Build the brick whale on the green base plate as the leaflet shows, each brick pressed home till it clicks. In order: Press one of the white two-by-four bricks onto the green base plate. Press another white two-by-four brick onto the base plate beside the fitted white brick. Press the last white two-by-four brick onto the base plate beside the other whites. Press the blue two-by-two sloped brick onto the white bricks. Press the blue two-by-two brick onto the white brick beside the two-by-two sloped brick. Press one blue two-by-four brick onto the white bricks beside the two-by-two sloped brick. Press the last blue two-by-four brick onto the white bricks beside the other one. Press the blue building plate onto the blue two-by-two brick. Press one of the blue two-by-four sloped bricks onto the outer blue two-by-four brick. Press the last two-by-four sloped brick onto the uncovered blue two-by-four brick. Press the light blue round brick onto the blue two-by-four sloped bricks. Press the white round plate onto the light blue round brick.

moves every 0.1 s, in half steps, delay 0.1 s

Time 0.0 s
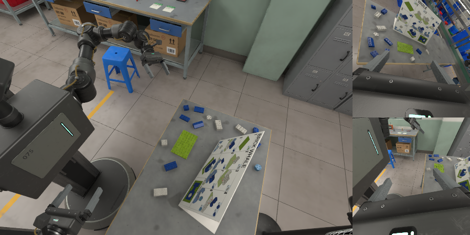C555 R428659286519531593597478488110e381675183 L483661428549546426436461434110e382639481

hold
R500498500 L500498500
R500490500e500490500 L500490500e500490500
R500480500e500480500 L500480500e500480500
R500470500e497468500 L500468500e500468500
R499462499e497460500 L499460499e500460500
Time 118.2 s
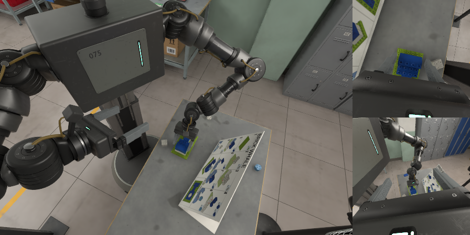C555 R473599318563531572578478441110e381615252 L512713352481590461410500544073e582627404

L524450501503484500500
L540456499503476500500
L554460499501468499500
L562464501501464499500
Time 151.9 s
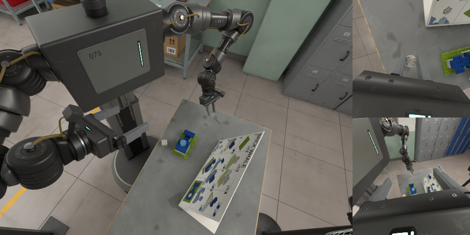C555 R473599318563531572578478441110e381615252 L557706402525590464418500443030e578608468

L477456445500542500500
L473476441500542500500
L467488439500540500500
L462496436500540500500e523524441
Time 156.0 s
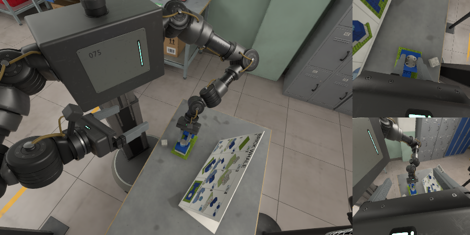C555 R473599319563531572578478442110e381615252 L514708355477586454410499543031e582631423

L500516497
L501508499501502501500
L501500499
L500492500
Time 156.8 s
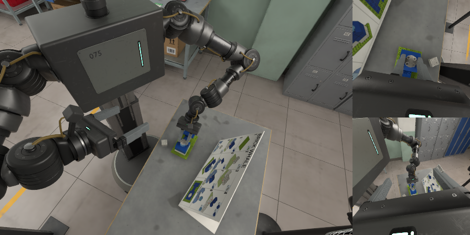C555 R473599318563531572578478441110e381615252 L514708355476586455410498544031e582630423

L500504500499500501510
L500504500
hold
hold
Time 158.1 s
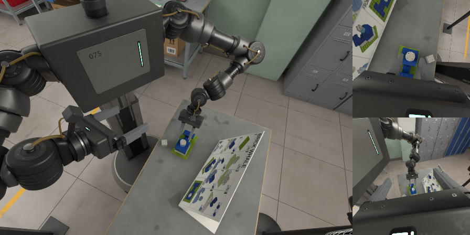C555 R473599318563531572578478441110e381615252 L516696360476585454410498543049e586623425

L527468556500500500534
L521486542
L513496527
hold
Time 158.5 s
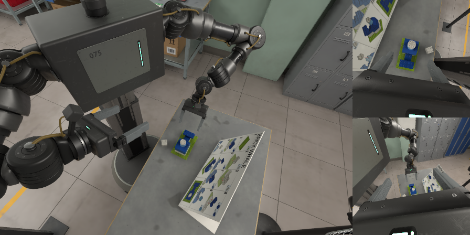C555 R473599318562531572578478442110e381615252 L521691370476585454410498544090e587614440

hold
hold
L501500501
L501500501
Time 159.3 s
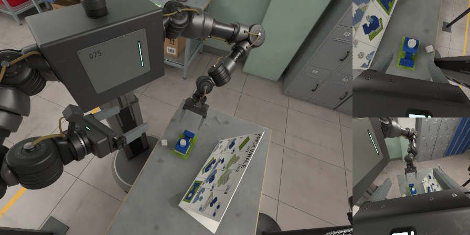C555 R473599318563531572578478441110e381615252 L522691370476585454410498544090e586613443

hold
hold
hold
hold
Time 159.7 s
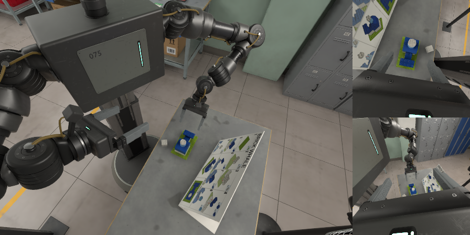C555 R473599318563531572578478441110e381615252 L522691370476585454410498544090e586613443

done
